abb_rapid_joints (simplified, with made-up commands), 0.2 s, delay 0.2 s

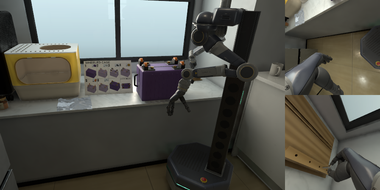R joints 79 70 -123 53 35 -47 66, 347 -698 787, -35 -24 -91, 56 -83 0, 4, tips 15 33 124, 16 60 125, 7 45 64, -10 42 58, -21 41 52. L joints -13 -57 17 129 0 -63 -1, 127 305 814, -44 26 -86, -90 -4 44, 96, tips 15 12 123, 21 -106 124, 4 -106 125, -13 -107 122, -28 -104 102. Torso joints 638. Base. Camera -195 1326 1392, 45 -79 -41, -86 -51 3
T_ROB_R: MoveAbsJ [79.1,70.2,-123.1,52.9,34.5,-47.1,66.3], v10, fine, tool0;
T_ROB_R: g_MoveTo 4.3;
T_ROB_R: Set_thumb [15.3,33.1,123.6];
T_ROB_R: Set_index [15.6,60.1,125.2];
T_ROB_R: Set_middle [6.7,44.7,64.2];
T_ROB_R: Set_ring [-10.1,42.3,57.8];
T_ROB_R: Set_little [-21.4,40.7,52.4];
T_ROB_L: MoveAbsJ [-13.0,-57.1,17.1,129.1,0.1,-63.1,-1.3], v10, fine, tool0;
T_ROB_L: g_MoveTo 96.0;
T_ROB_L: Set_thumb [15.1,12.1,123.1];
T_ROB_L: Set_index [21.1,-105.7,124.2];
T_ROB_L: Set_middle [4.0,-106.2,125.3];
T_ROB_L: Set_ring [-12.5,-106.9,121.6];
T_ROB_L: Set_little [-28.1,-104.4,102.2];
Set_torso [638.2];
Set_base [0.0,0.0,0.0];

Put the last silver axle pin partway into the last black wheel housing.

T_ROB_R: MoveAbsJ [84.2,81.8,-120.2,66.8,41.6,-54.5,61.8], v300, fine, tool0;
T_ROB_R: g_MoveTo 0.0;
T_ROB_R: Set_thumb [15.3,41.7,121.6];
T_ROB_R: Set_index [16.6,52.0,123.2];
T_ROB_R: Set_middle [6.7,44.8,64.5];
T_ROB_R: Set_ring [-10.2,42.3,57.8];
T_ROB_R: Set_little [-21.0,40.7,52.5];
T_ROB_L: MoveAbsJ [-13.0,-57.1,17.2,129.0,0.2,-63.0,-1.3], v10, fine, tool0;
